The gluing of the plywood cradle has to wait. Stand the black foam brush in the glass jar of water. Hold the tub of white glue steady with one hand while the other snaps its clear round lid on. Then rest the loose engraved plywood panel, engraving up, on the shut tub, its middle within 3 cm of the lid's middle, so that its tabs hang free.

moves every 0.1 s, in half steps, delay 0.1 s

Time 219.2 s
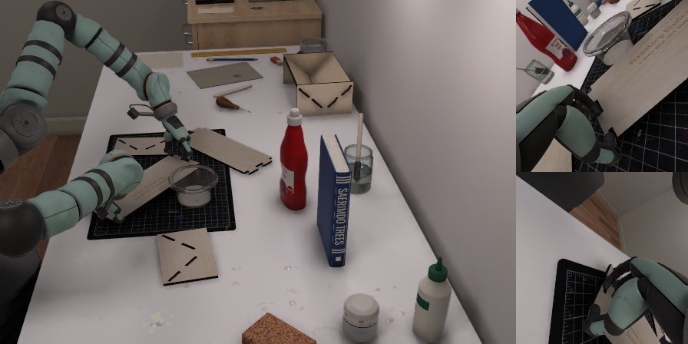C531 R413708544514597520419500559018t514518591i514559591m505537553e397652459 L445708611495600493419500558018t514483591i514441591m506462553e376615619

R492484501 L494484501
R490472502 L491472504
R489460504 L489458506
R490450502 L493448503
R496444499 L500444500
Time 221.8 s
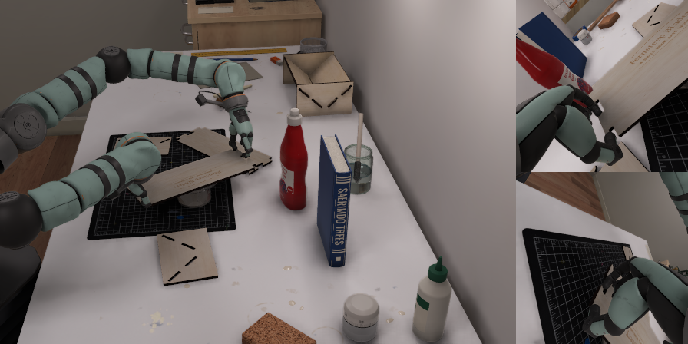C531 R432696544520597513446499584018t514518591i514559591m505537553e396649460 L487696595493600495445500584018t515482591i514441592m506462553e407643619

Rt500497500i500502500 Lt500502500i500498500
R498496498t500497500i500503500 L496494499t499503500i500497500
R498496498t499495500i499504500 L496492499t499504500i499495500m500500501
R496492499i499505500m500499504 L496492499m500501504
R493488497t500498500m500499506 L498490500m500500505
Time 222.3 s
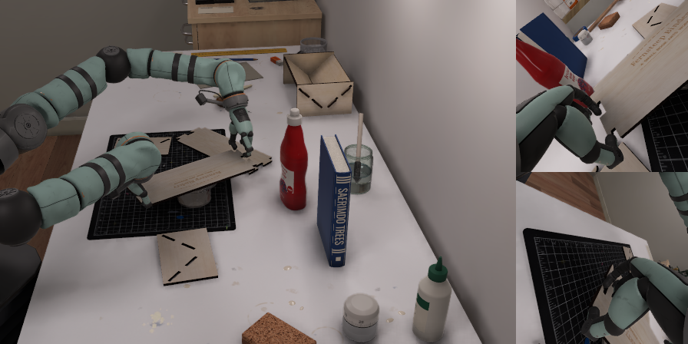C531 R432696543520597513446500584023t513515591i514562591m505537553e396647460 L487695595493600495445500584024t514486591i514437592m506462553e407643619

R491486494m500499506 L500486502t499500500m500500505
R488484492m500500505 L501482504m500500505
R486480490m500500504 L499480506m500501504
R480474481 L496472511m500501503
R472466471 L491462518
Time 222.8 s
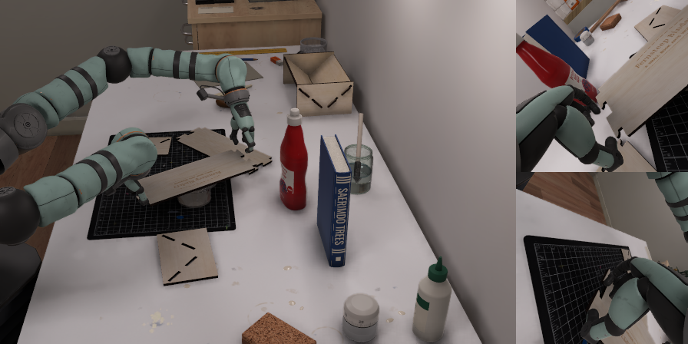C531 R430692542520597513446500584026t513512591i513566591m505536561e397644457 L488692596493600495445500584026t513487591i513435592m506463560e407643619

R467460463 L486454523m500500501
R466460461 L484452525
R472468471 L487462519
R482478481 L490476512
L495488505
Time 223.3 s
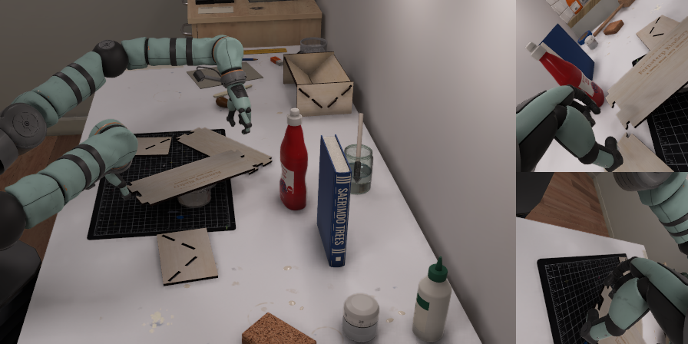C531 R423683534521597514446500584026t514512591i513566591m505536562e396638445 L485682602493600495445500584025t513487591i513434592m506463562e405639619

R495496497
R496498499 L496498499
hold
hold
hold
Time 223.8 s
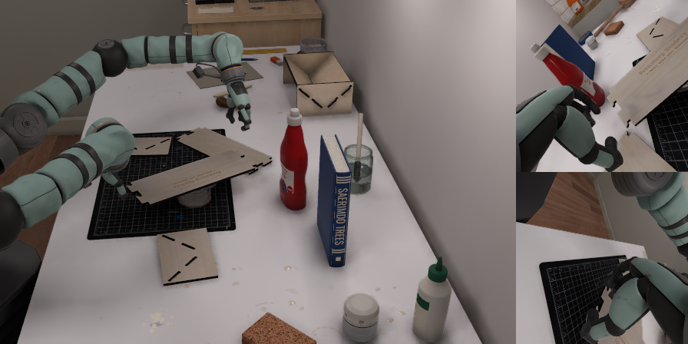C531 R422682533520597513446500584026t514512591i513566591m505536562e396637444 L485681603493600495445500584025t513487591i513434592m505463562e405639619

hold
hold
hold
hold
hold
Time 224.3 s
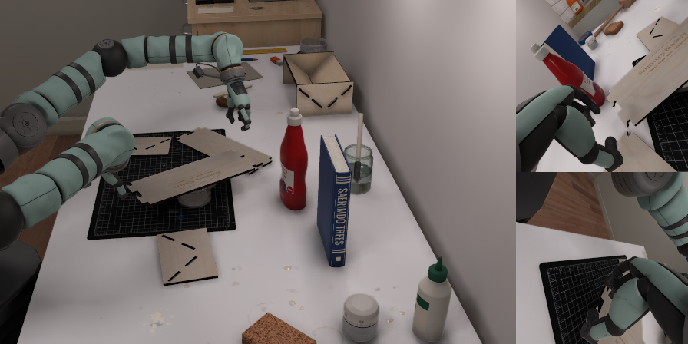C531 R422682533520597513446500584026t514512591i513566591m505536562e396637444 L485681603493600495445500584025t513487591i513434592m505463562e405639619

hold
hold
hold
hold
hold
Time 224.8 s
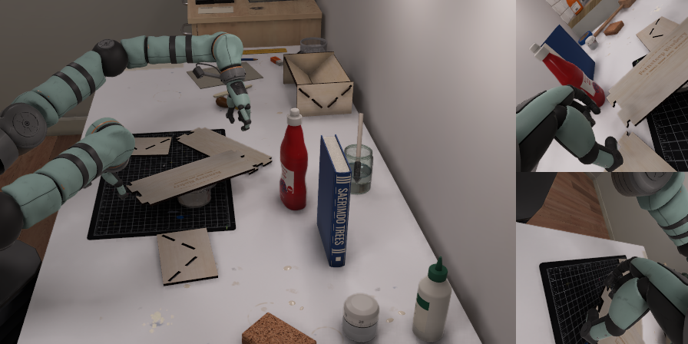C531 R422682533520597513446500584026t514512591i513566591m505536562e396637444 L485681603493600495445500584025t513487591i513434592m505463562e405639619

done
